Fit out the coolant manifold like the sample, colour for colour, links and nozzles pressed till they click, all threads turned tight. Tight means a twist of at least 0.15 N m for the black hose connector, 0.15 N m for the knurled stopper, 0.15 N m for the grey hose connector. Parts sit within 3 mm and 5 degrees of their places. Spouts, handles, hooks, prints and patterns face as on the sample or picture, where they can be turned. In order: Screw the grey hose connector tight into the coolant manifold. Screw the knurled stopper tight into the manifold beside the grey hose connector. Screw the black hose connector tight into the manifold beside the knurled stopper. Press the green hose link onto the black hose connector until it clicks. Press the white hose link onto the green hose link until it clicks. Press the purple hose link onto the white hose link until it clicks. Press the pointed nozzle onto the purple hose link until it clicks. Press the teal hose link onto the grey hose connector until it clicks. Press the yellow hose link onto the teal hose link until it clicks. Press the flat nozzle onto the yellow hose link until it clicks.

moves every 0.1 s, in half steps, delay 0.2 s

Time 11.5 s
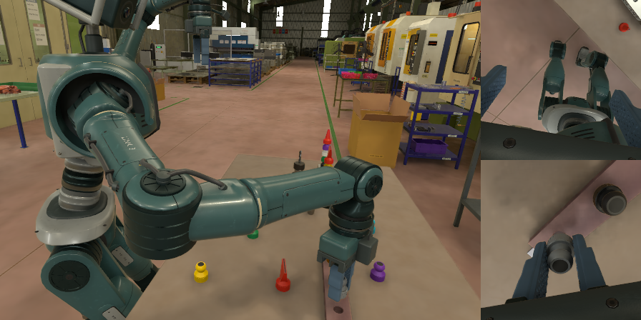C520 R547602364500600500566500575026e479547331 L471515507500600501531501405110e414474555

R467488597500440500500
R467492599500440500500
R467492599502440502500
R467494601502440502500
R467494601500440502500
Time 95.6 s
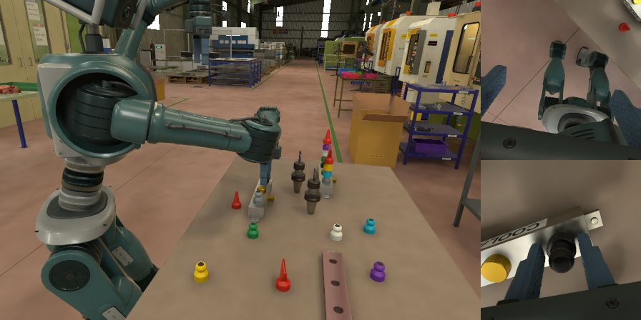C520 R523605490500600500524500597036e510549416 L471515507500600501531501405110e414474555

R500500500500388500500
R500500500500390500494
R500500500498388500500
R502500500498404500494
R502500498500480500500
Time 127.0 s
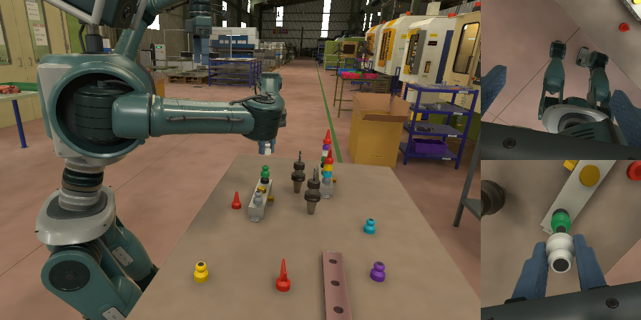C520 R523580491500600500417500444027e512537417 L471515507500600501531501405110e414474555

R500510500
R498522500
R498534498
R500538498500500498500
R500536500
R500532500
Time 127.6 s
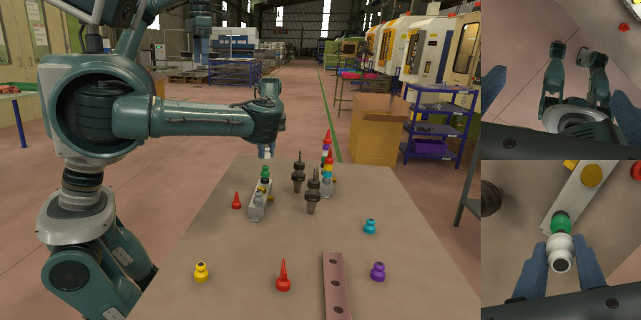C520 R522584491500600500417500444027e512540417 L471515507500600501531501405110e414474555

R500530500
R500534500
R502540500
R506546500
R506548500
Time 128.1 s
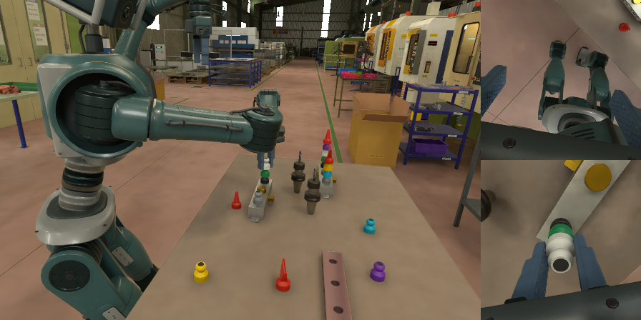C520 R523593491500600500417500444027e511544416 L471515507500600501531501405110e414474555

R506548500
hold
hold
R504526498
R502508498
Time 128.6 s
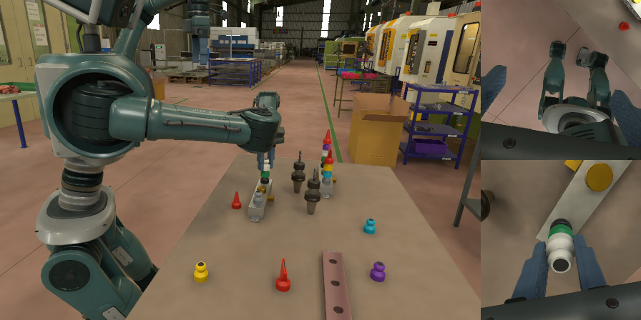C520 R523593491501600500417501444027e511544417 L470515507501600501531501405110e414474555

R502500500
R502498500
hold
hold
hold
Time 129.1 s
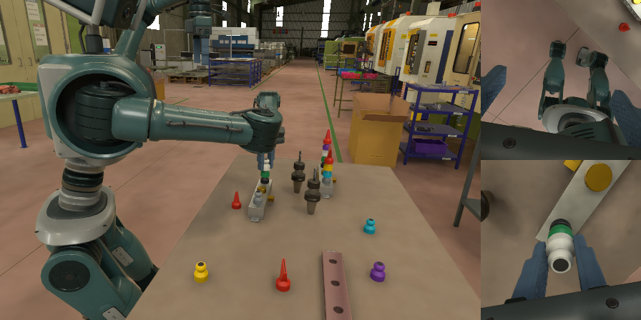C520 R522593491500600500417500444027e511544416 L471515507500600501531501405110e414475555

R502500500500500500523
R502496500
R500480500
R500462496
R505458476
R509466454
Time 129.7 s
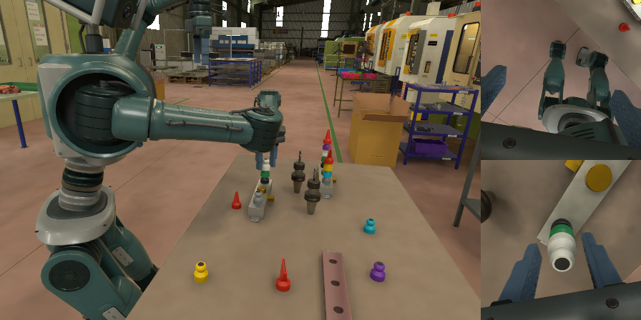C520 R523591491500600500417500444049e511543416 L471515507500600501531501405110e414474555

R516484426
R521500405
R523512393
R523516393
R525516393
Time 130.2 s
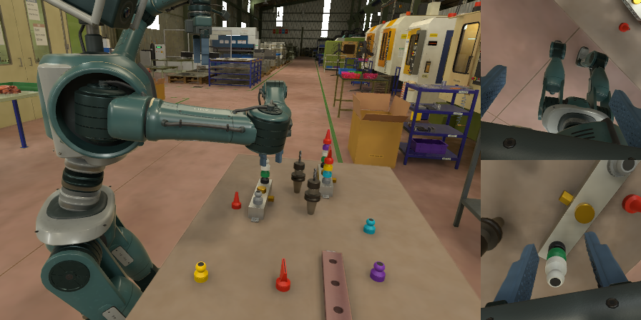C520 R526585476501600500417501444050e515541402 L471515507500600501531501405110e414474555

R525516395
R527518395
R531518395
R539518399
R549516401
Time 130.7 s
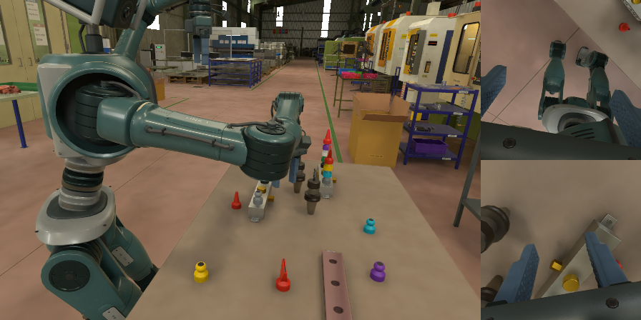C520 R533589447501600500417501444050e512543374 L471515507500600501531501405110e414474555

R559518406
R565518412
R568516416
R570516418
R572516418
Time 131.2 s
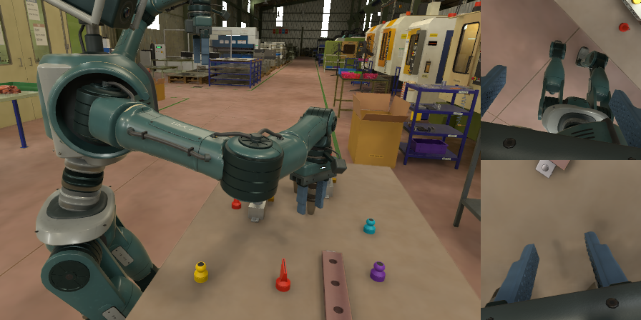C520 R547594421500600500417500444050e505543358 L471515507500600501531501405110e414474555

R574516418
R572516420
R570516424498500500500
R558512438
R539508455
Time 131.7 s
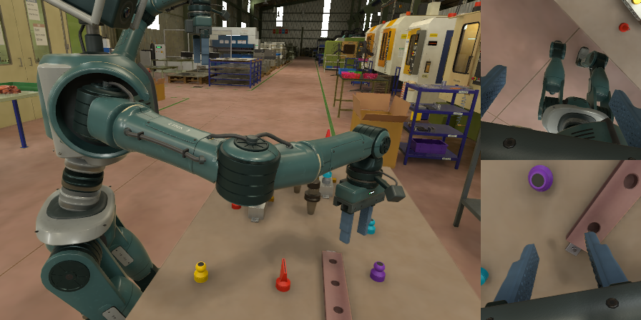C520 R567598398500600501417500444050e504543356 L471515507500600501531501405110e414474555

R521504479
R508500494
hold
hold
R500518502
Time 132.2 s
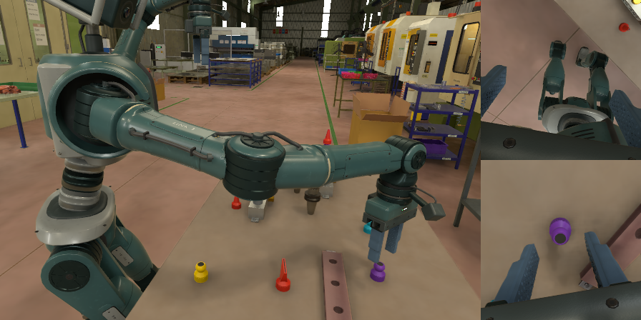C520 R576600388500600500417500444050e506543360 L471515507500600501531501405110e414474555

R500536502
R500550502
R500554502
R498546502
R498532500500500500460
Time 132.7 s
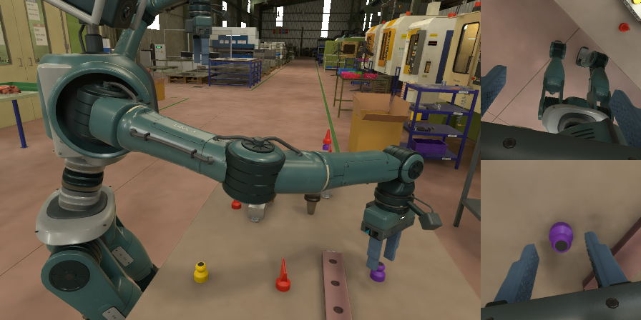C520 R576607389500600500417500444050e506546361 L471515507500600501531501405110e414474555

R500514498500500500460
R500502500500500500460
R500498502500500498461
hold
R500500498500500500500
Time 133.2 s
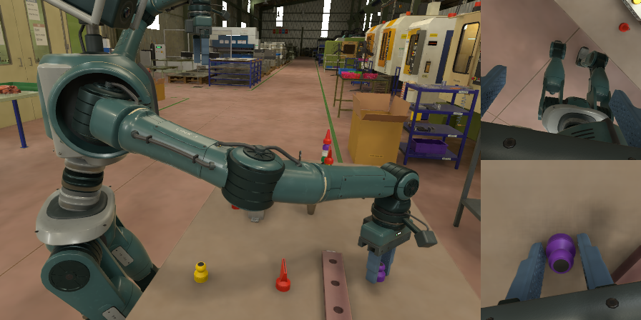C520 R576614389500600500417500444030e506549362 L471515507500600501531501405110e414474555

hold
hold
hold
R500480502
R496462508
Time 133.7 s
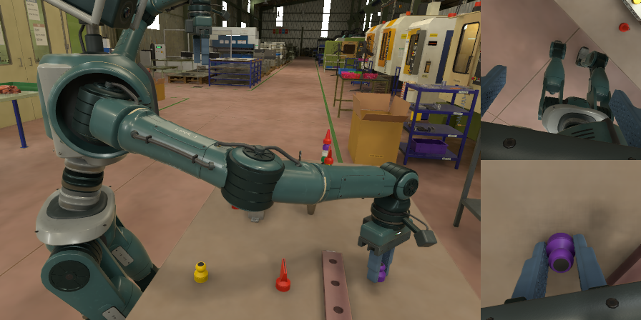C520 R576614389500600500417500444027e506549362 L471515507500600501531501405110e414474555

R477452525
R459452547500498500500
R444458562
R432466574502496502500
R428470580e498486492
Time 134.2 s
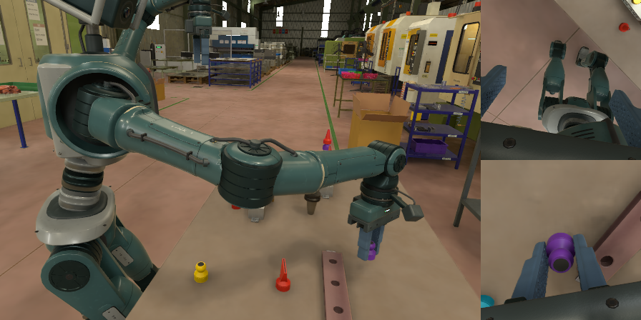C520 R570603396501600500418501443027e505546358 L471515507500600501531501405110e414474555

R428472582e502488500
R428474580500498502500
R428474582500496502500
R432472584
R438472586502496502500
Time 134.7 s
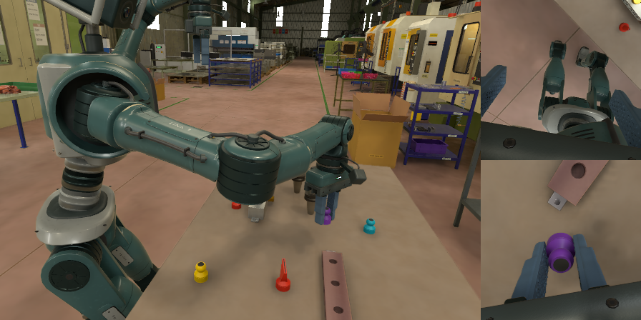C520 R550595417501600500419500441027e504543356 L471515507500600501531501405110e414474555

R443472590
R451472595500498500500
R461472599500498500500
R469472603500496500500
R473472605
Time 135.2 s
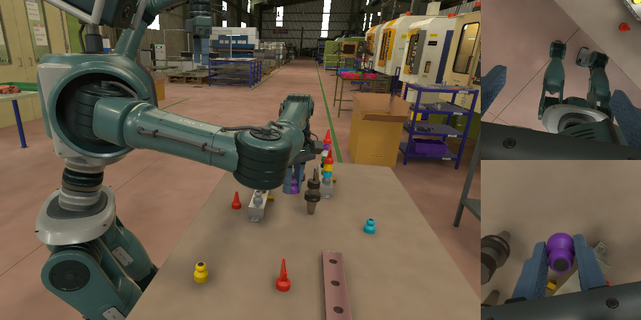C520 R535588441500600500421500439027e510543368 L471515507500600501531501405110e414474555

R475474603500498500500
R477472603502498500500
R477472603502496498500
R477472603
R479474599500498500500
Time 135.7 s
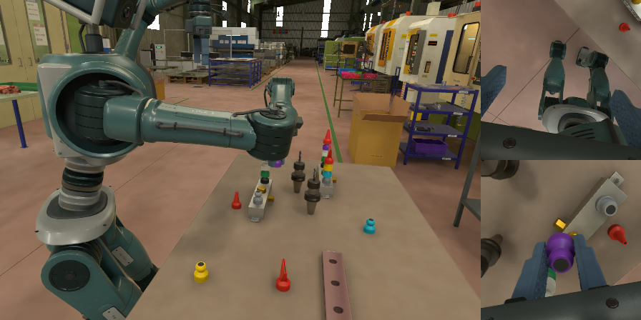C520 R528580469500600500422500437027e515540393 L471515507500600501531501405110e414474555

R484478580500498500500
R486486556
R493492528
hold
R502500500
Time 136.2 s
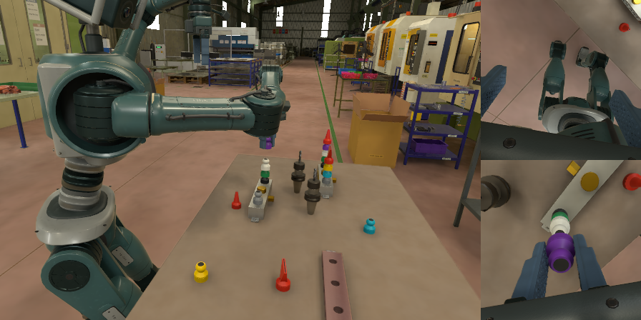C520 R522574490500600499423500436027e512535416 L471515507500600501531501405110e414474555

hold
R500502500
R500512500
R500522500
R500532500
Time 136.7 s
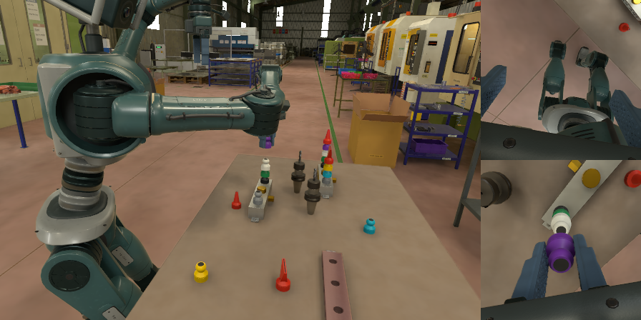C520 R523574491500600500423500436027e512535417 L471515507500600501531501405110e414474555

R500536500
R500536500
R500532500
R500532498
R500534500
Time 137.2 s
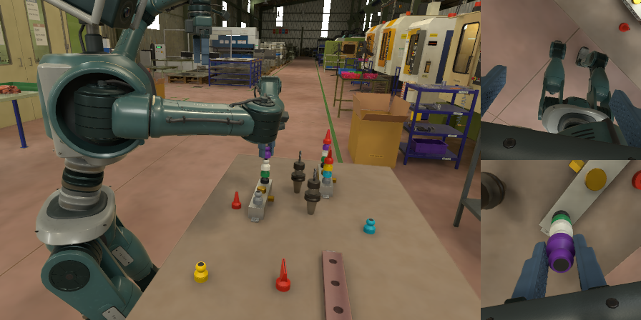C520 R523583491500600500423500436027e512539417 L471515507500600501531501405110e414474555

R502540500
R504548500
R504550500
R506550500
hold
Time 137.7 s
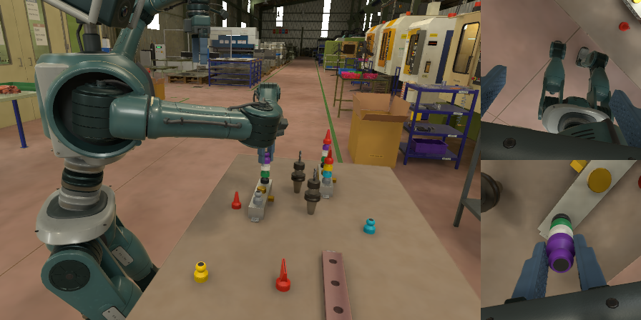C520 R523587491501600501423501436027e512541417 L470514507501600501531501405110e414474555

hold
R504528500
R502508498
R502502500
R502498500
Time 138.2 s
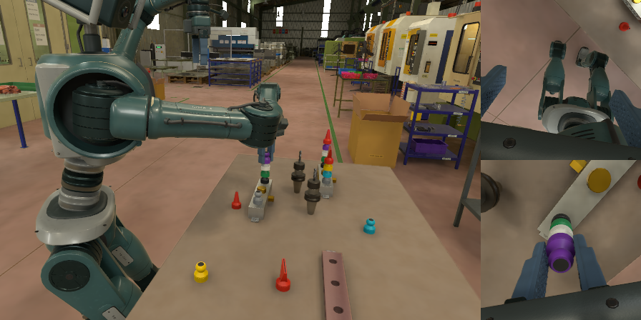C520 R523587491500600500423500436027e511541417 L470515507500600501531501405110e414474555

hold
hold
hold
R502500500500500498522
R502498500
R500482500500498500500
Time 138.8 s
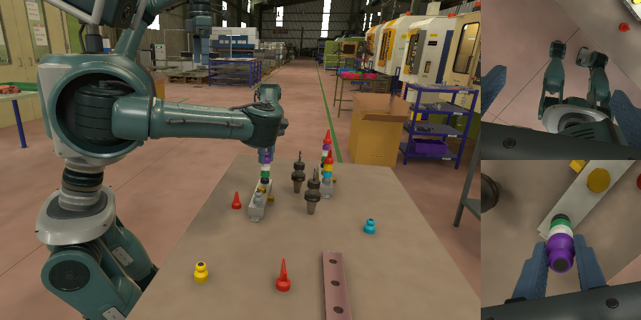C520 R523587491500600500423500436027e512541417 L471515507500600501531501405110e414474555

R496462498
R486454486500496500500
R473456469500492500500
R455466449502490500500e514478444
R442480432500490502500e514474428 Le500500500
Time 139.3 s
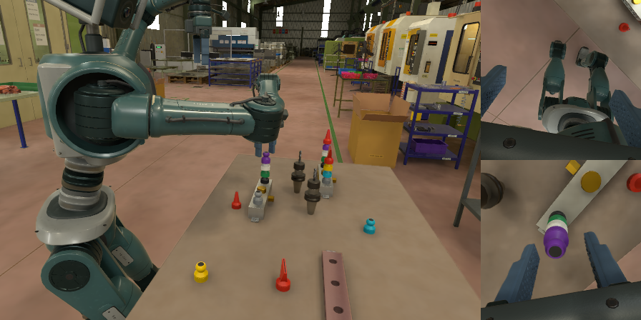C520 R521579489500600500425500434049e512538415 L471515507500600501531501405110e414474555

R442498430500490502500
R446514436498490502500
R453530447500490502500
R459552455500490502500
R469568463498490502500
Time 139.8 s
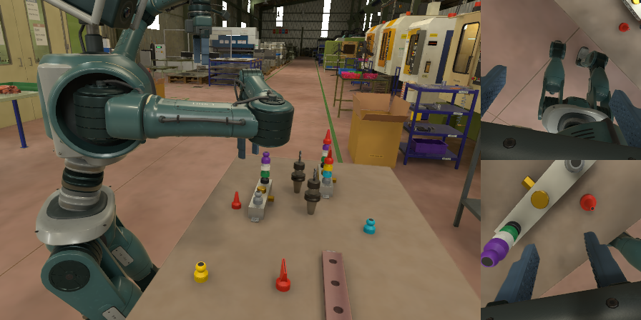C520 R507577472501600500432501427049e515535399 L471515507500600501531501405110e414474555

R477574473498490502500
R484566484500492500500
R490550490500494500500
R496528494
hold
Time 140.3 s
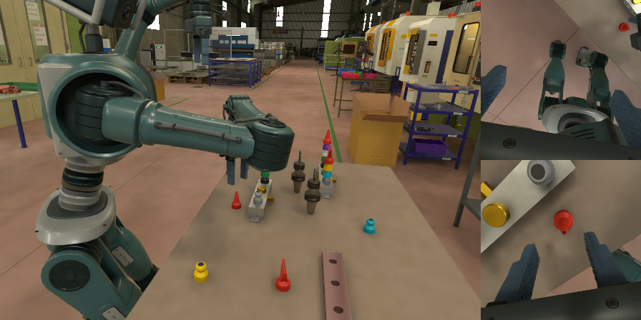C520 R500595464500600500438500422049e514544390 L471515507500600501531501405110e414474555

hold
hold
R500520500
R500544500
R500564500
R500570500
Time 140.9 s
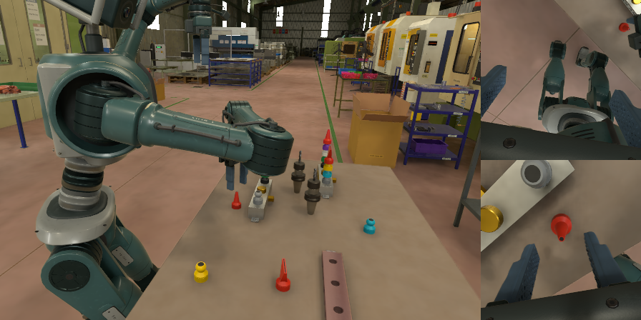C520 R500598464500600500438500421049e514547389 L471515507500600501531501405110e414474555

R500558498
R500538498500500500460
R500516500500500500460
R498504500500500500460
R500498500500500500461
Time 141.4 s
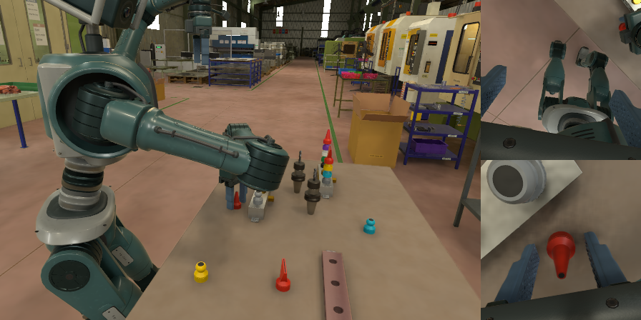C520 R500613464500600500438500421049e512554389 L471515507500600501531501405110e414474555

hold
hold
hold
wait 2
R500482500
R500460502
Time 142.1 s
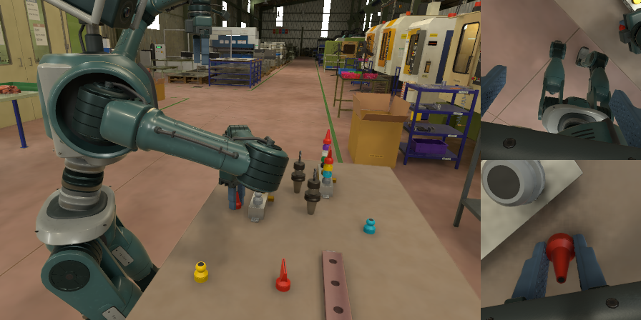C520 R500614464500600500438500421027e512554389 L471515507500600501531501405110e414474555

R502436504
R506422508
R515416518
R525418529500500500500e509454530
R537426541e507454540
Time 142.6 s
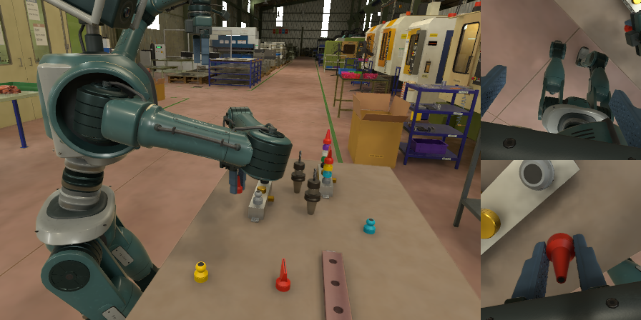C520 R501599465500600500438500421027e513549390 L471515507500600501531501405110e414474555

R545432553e505456548
R550438559
R552442563500500498500
R554442564
R552446559
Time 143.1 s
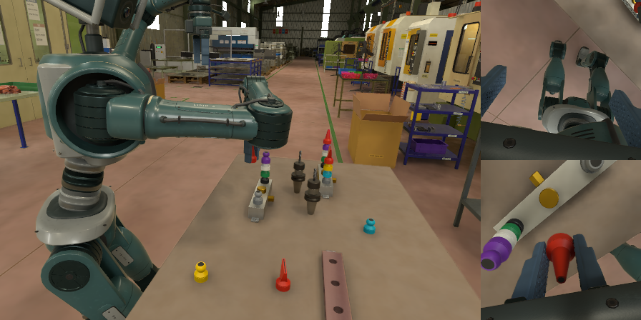C520 R512580478499600499439499421027e515537402 L471515507500600501531501405110e414474555

R541458547
R527472533
R514486516
R506496504
hold
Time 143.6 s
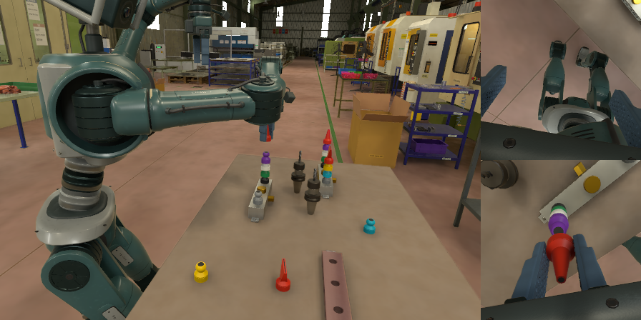C520 R522568491500600500439499421027e512528417 L471515507500600501531501405110e414474555

hold
hold
hold
R498512500
R498524500
R500532500
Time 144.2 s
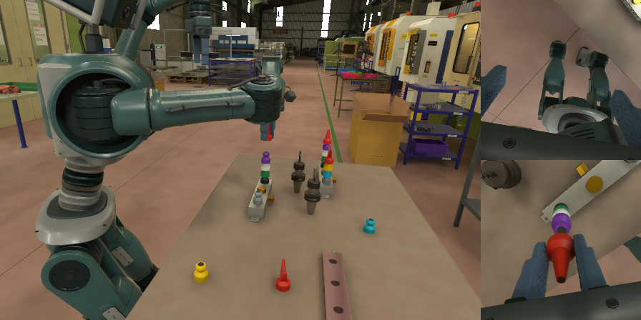C520 R523569491500600500439500421027e512528417 L471515507500600501531501405110e414474555

R500536500
R498536500
R498532500
R500528500
R502530500
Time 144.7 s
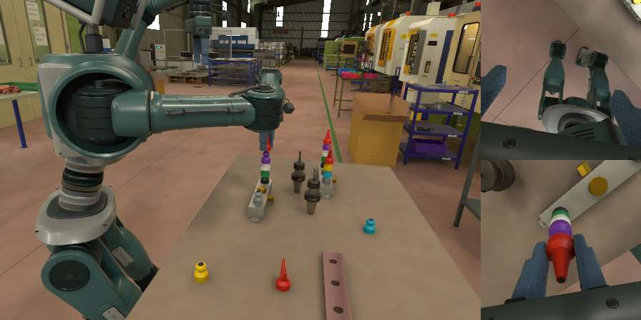C520 R522577491500600500439500421027e512532417 L471515507500600501531501405110e414474555

R504538502
R504552502500500500500
R504552500
hold
hold
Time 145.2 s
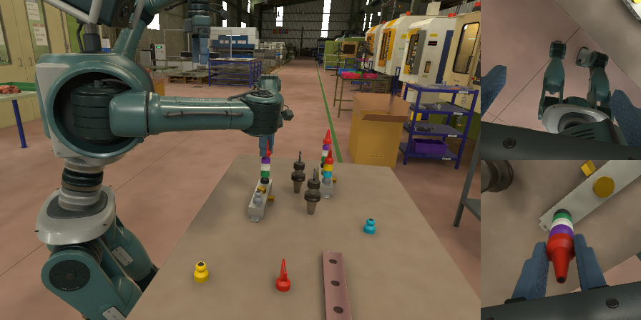C520 R522582491501600501439501421027e512535417 L470514507501600501531501405110e414474555

hold
R502526500
R502508500
R502502500
R500498500
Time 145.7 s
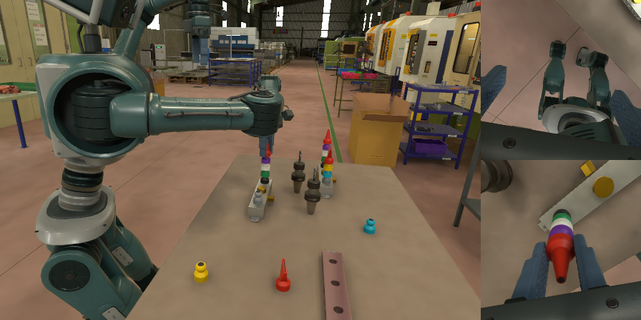C520 R523582491500600501439501421027e512535417 L470515507500600501531501405110e414474555

hold
hold
hold
R500502500500500500522
R500500500
R500478500
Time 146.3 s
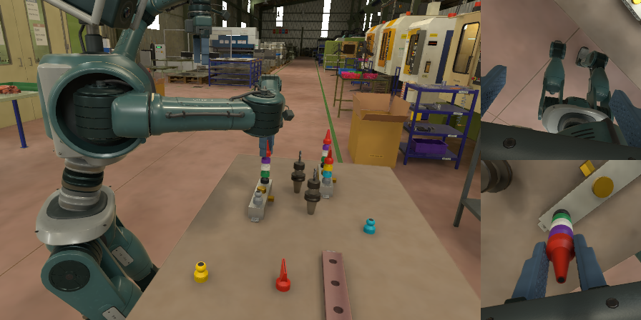C520 R523582491500600500439500421027e512535416 L471515507500600501531501405110e414474555

R502452498498500498500
R512442490496498496500
R525448481494496494500
R543464463494494494500
R562482446494494492500
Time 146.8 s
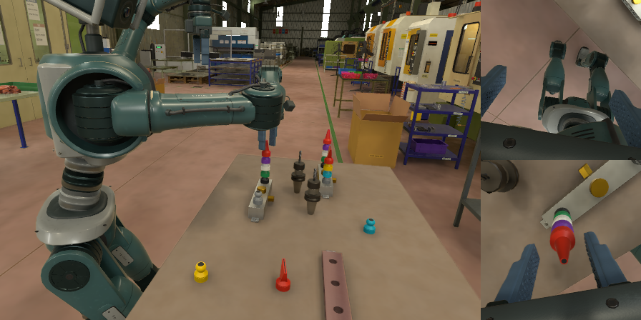C520 R524574490502600499439501421049e512530417 L471515507500600501531501405110e414474555

R578498430492494490500
R584508426492494490500
R588514424492494490500
R586516424492494490500
R586516422492494490500
